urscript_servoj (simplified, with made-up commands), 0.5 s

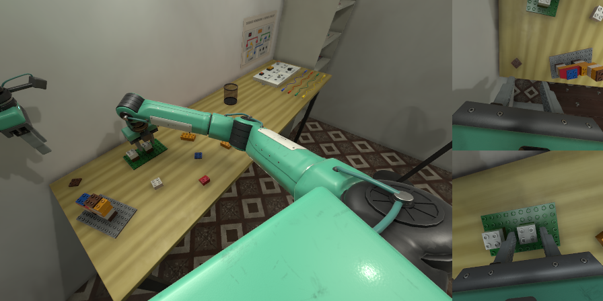R joints 69 11 -65 73 -126 91 38, 723 -7 47, 24 7 -97, 27 -96 0, 45. L joints 103 37 -95 81 -80 95 -30, 675 234 213, 0 0 -100, -96 -27 0, 48. Torso joints 519. Base. Camera 124 -40 549, 58 -35 -73, -51 -86 0
right: servoj([1.2032, 0.1902, -1.1422, 1.2712, -2.1915, 1.5799, 0.6578])
right: rq_move(152)
left: servoj([1.7956, 0.6487, -1.6494, 1.4219, -1.4039, 1.6554, -0.5200])
left: rq_move(145)
set_torso([0.519])
set_base([0.000, 0.000, 0.0000])

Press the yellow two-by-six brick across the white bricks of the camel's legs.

right: servoj([1.2362, 0.1999, -1.1258, 1.2886, -2.1663, 1.6180, 0.6582])
right: rq_move(145)
left: servoj([1.7956, 0.6489, -1.6495, 1.4230, -1.4040, 1.6554, -0.5192])
set_base([0.000, 0.000, 0.0002])
